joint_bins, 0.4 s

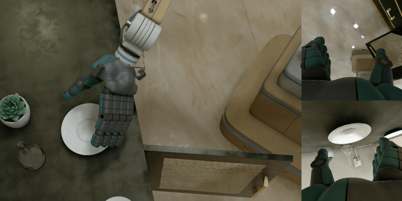R joints 18 53 101 36 -58 -50, 680 -493 398, 81 -10 -58, 28 93 23, 156, tips 0 -96 180, 43 93 184, 14 93 184, -14 93 184, -43 93 184. L joints 57 16 61 18 -113 99, 675 241 325, 0 0 -100, 0 -100 0, 156, tips 0 97 180, 43 -93 183, 14 -93 183, -14 -93 183, -43 -93 183. Torso joints 378. Camera 960 -128 1653, -30 -19 -93, -56 83 1

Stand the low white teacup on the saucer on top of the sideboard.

124 133 134 130 128 133 255 128 128 128 128 128 128 128 128 128 128 128 128 128 128 128 128 128 128 128 128 128 255 128 128 128 128 128 128 128 128 128 128 128 128 128 128 128 128
